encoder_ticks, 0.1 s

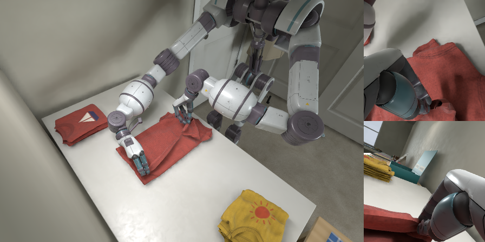R joints 74 8 -53 40 119 -56 -79, 864 123 57, -1 58 -82, 26 79 56, 0, tips 20 48 154, 25 66 155, 6 62 155. L joints 75 38 -73 119 56 -83 3, 550 43 103, -1 39 -92, -36 86 37, 0, tips 16 -49 154, 26 -59 153, 6 -63 156. Torso joints 509. Base. Camera 1062 527 841, -48 -49 -73, -75 66 5
2891,2141,1449,2504,3400,1407,1153,0,20,48,154,25,66,155,6,62,155,2906,2480,1217,3399,2687,1100,2086,0,16,-49,154,26,-59,153,6,-63,156,509,0,0,2048

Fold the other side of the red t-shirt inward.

2888,2133,1466,2476,3415,1387,1116,0,24,78,142,29,45,146,7,54,150,2897,2458,1200,3387,2648,1094,2107,0,25,-79,142,29,-43,147,7,-53,150,509,0,0,2048
